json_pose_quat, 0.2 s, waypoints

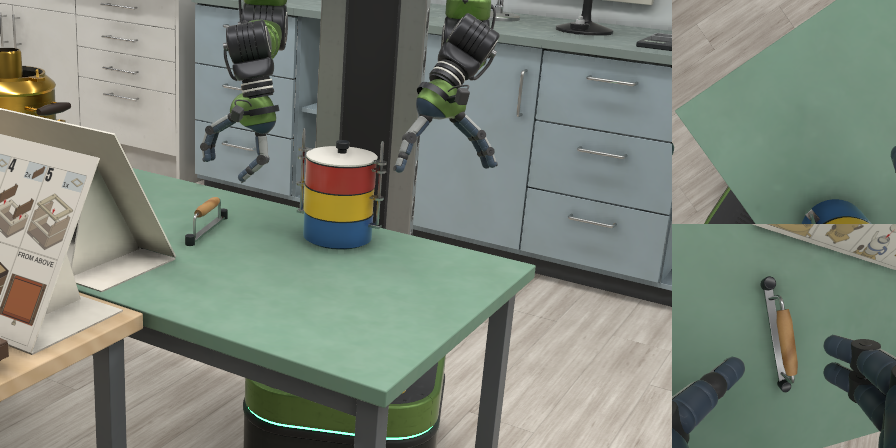R 466 -198 146, 8 -42 -90, -15 -90 41, 59, tips 0 -39 145, 12 38 146, -12 38 146. L 539 220 202, 31 17 -93, 48 -88 0, 126, tips 0 88 137, 12 -87 139, -12 -87 138. Base. Camera 2219 285 670, -93 -14 -33, -17 98 5
{"right": {"position": [0.466, -0.198, 0.146], "rotation": [0.214, 0.973, -0.066, 0.057], "gripper": 0.059, "thumb": [0.000, -0.039, 0.145], "index": [0.012, 0.038, 0.146], "middle": [-0.012, 0.038, 0.146]}, "left": {"position": [0.539, 0.220, 0.202], "rotation": [0.044, -0.953, -0.242, -0.176], "gripper": 0.126, "thumb": [0.000, 0.088, 0.137], "index": [0.012, -0.087, 0.139], "middle": [-0.012, -0.087, 0.138]}, "base": [0.000, 0.000, 0.000]}

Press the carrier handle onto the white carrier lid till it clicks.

{"right": {"position": [0.467, -0.204, 0.139], "rotation": [0.219, 0.972, -0.069, 0.056], "gripper": 0.060, "index": [0.012, 0.039, 0.146]}, "left": {"index": [0.012, -0.086, 0.139], "middle": [-0.012, -0.088, 0.138]}}
